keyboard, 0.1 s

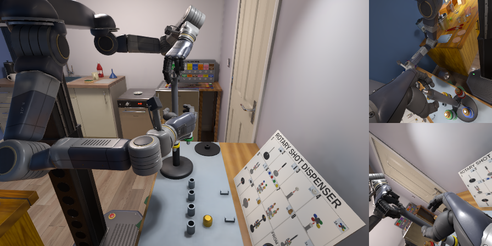R -25 209 559, -25 -2 97, 97 1 25, 44, tips 15 17 124, 24 77 126, 6 76 125, -10 40 66, -21 39 59. L -38 138 700, 0 100 1, 53 -1 85, 34, tips 16 -21 124, 24 -71 126, 6 -70 125, -10 -41 58, -22 -41 52. Base. Camera 565, 0 42 91, 100 0 0

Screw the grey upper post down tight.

L> q7 x1 ring 0 0 2
